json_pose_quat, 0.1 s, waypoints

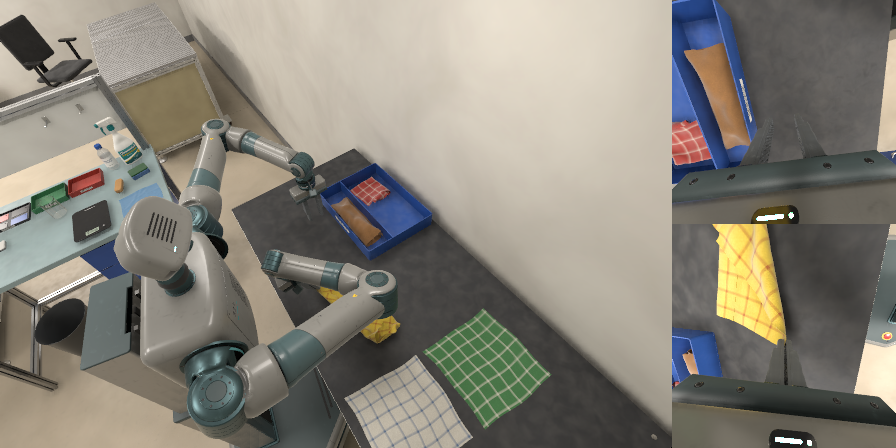R 326 162 53, 35 6 -93, -94 -2 -35, 2. L 426 424 130, 0 0 -100, -98 -18 0, 39. Base. Camera 320 -497 1150, 12 63 -77, 93 -35 -13
{"right": {"position": [0.326, 0.162, 0.053], "rotation": [0.148, -0.705, 0.686, -0.105], "gripper": 0.002}, "left": {"position": [0.426, 0.424, 0.130], "rotation": [0.000, 0.768, -0.640, 0.001], "gripper": 0.039}, "base": [0.000, 0.000, 0.000]}

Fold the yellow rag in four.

{"right": {"position": [0.317, 0.159, 0.042], "rotation": [0.176, -0.690, 0.691, -0.123], "gripper": 0.000}, "left": {"position": [0.427, 0.423, 0.130]}, "base": [0.000, -0.001, 0.000]}
